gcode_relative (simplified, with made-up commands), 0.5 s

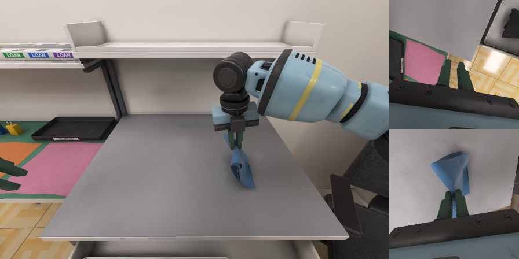R 595 -119 234, 0 -16 -99, 0 -99 16, 9. L 428 334 296, 34 -8 -94, -94 -7 -33, 15. Base. Head 0 36. Camera 243 0 542, 81 0 -59, 0 -100 0

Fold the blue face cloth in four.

T1 G91 G1 X-11.7 Y-31.6 Z30.2 A-0.5 B-0.1 C-0.4 S5.1
